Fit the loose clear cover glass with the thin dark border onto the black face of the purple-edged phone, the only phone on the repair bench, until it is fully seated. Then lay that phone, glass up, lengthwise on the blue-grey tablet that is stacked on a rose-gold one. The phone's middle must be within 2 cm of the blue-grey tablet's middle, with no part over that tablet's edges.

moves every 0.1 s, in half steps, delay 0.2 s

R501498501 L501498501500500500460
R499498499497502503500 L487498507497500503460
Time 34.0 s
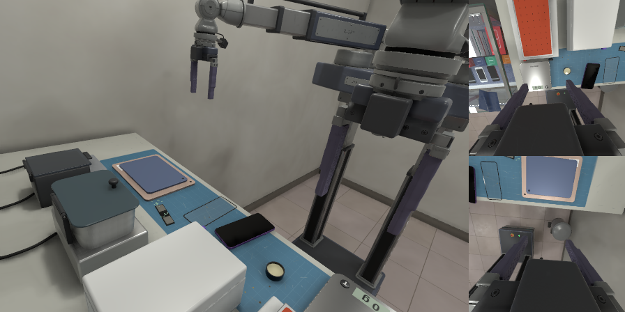C524 R479543455500600500430500571080e503480463 L544543314500600500430500571080e562480331

R494496494491506508500 L466498520493500507460
R490496490486510517500 L440496533487500513460
R485492490480514522500 L419492546481498518464
R482486490477518525500 L408490554479498521500
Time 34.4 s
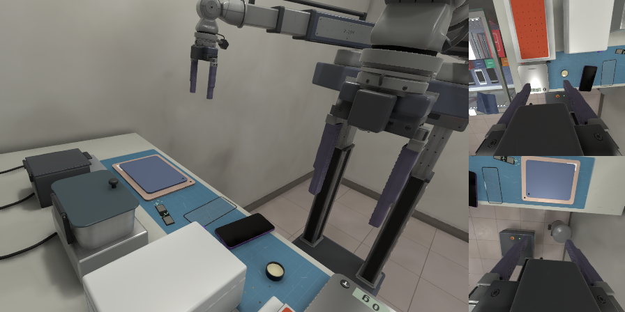C524 R478543453494600495433500574080e505480465 L537543317496600496430500571059e558480337

R479482493479518527500 L409486556479498521500
R477476497479518530500 L413482557480498522500
R476472501480516531500 L418480559480498522500
R476468504481518530500 L422476560479500521500
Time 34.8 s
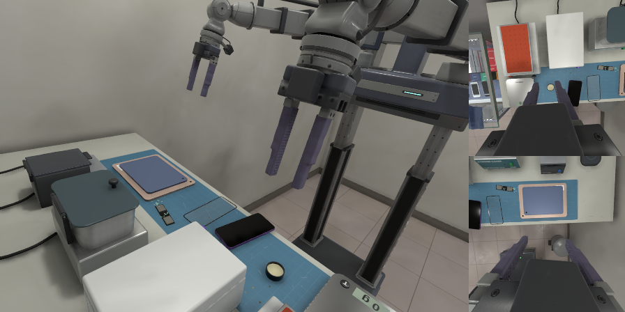C524 R473540452475595482442500582080e513480471 L518541328482596481429500570032e551480355

R476464507481518530500 L426472562477500522500
R476460513483518531500 L433470560479498521500
R479454518484516532500 L436466563480498522500
R480452522484516532500 L442464563479498521500
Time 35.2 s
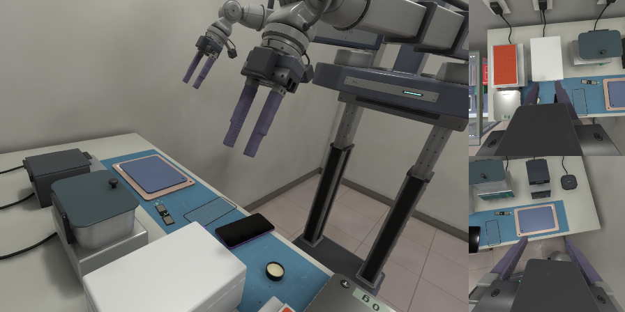C524 R469534453456586475452500588080e520480475 L504537339470590468428500570032e546480369

R481448527484518532500 L446460565477500522500
R484444530487518532500 L451456565479500521500
R487440532488518534500 L458454566479498521500
R490440535490516532500 L464454563480498520500
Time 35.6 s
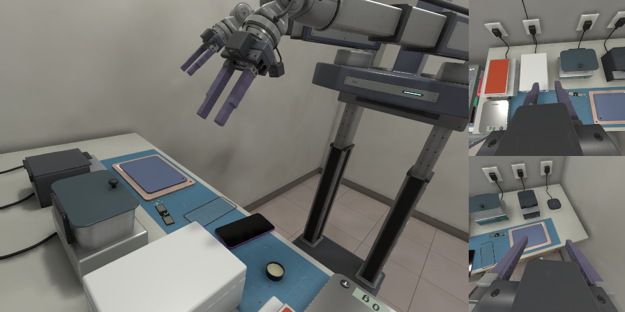C524 R464525458435571473463500593080e528480480 L492530352458578455427500569032e543480387

R493442535490516530500 L471456559481500518500
R497450531493512524500 L478462549484500515500
R500460523494510520500 L486470537487500513500
R501474513498506513500 L493480521493500507500
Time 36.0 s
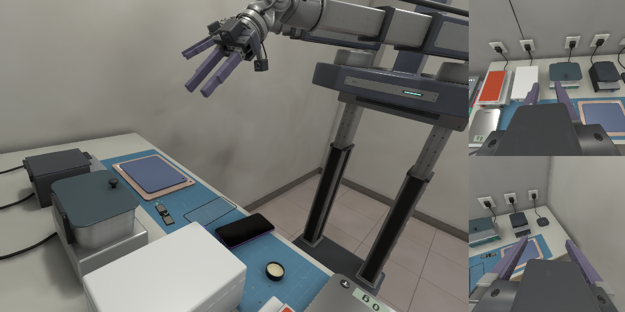C524 R462513466417552477474501597080e538480486 L485520366448564444427500568032e542480408

hold
hold
R501498499
hold
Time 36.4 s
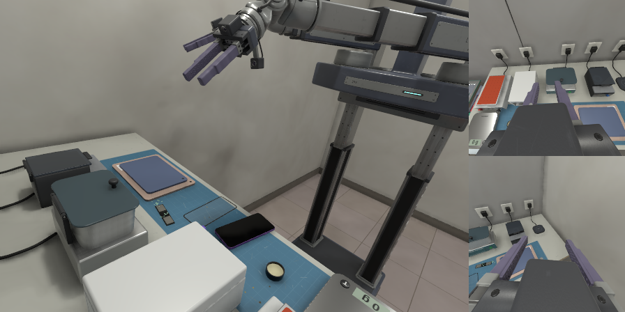C524 R462510468414547479477500597080e540480486 L483518369446560441427500568032e542480412

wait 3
L504496499
hold
hold
L501498499500498500500
hold
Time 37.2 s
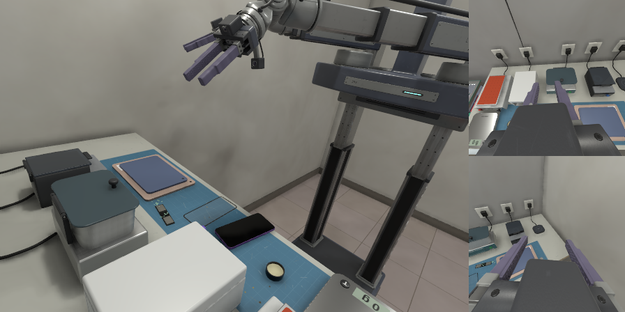C524 R462510468414547479477500597080e540480486 L484518369446560441427500568032e542480411

L501498499500500500500
R503502500 L501502499
R503508500e500512500 L501510499e501512499
R501518499e500520500 L501518499e500520500
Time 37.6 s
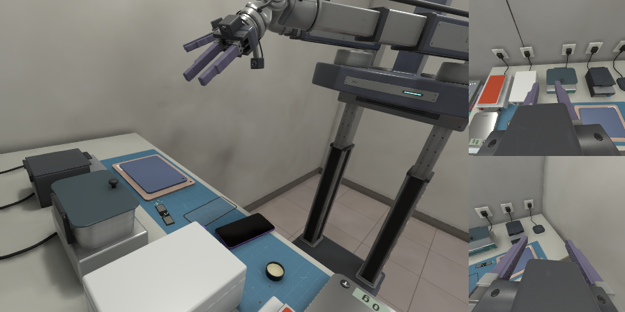C524 R462510468414547479477500597080e540481486 L484518369446560441426500568032e542481411

R501526499e500528500 L501526499e500528500
R501534499e500536500 L501534499e501536501
R501542499e500542500 L503542500e500542500
R501548499e499546499 L503550500e499546499
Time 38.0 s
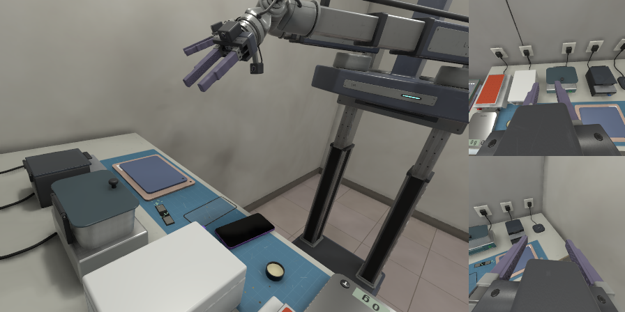C524 R462514468414547479477500597080e540486486 L484523369446560441426500568032e542486411

R501556499e497548500 L501556499e497548497
R503556500e497546500 L501556499e496546496
R501554499e497548500 L501554499e497548497
R501550499e499546499 L503552500e499546499
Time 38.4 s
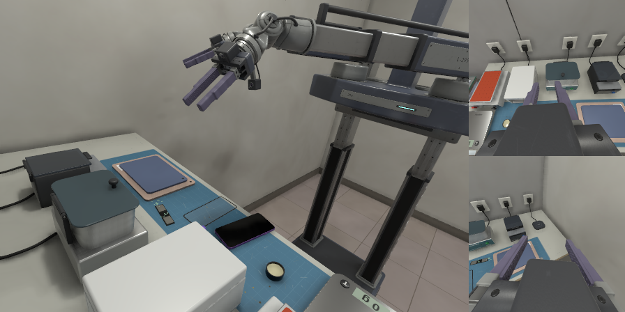C524 R462523468415548479477500597080e540493486 L484531369446561441426500568032e542493411

R501548499e500548500 L503550500e500548500
R503550500e500546500 L500552500e499546499
R503552500e500546500 L500552500e497546500
R501552499e499546499 L501552499e499546499
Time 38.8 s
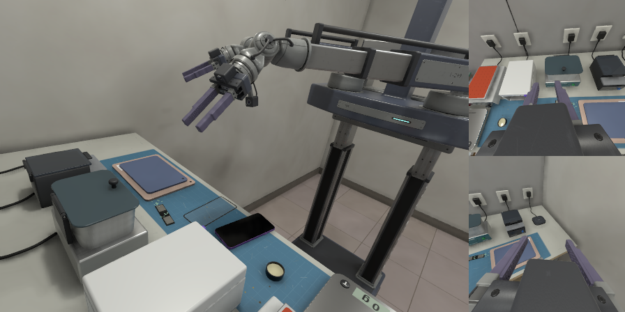C524 R462535468415548480477500597080e540506486 L484543369447561442426500568032e542506411

R501550499e499546499 L503552500e500546500
R501550499e500546500 L501552499e500546500
R500550500e500546500 L501552499e499546499
R500552500e497546500 L501552499e499546499
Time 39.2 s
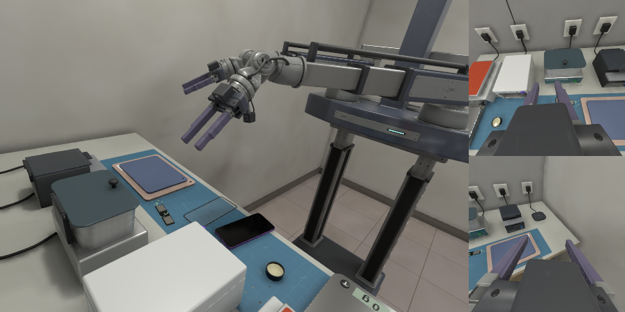C524 R462544468415549480477500597080e540513486 L484552369447562442426500568032e542513411

R501548499e500548500 L501550499e500548500
R503548500e503548500 L501548499e500548500
R503548500e500548500 L503550500e500548500
R501550499e500546500 L501550501e500546500
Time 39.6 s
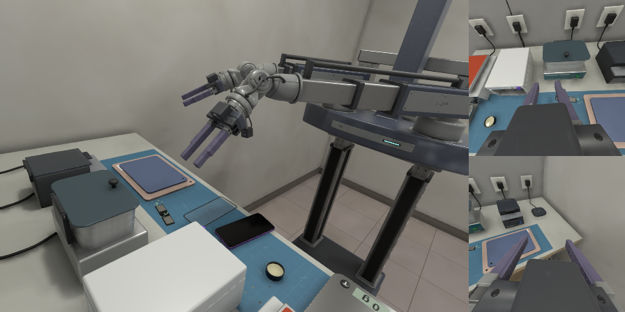C524 R462555468415548480477500597080e540526486 L484563369447561442426500568032e542526411

R501552499e499546499 L500554500e499546499
R501552499e499546499 L501552499e499546499
R501548499e500548500 L501550499e500548500
R501548499e500546500 L503550500e500546500
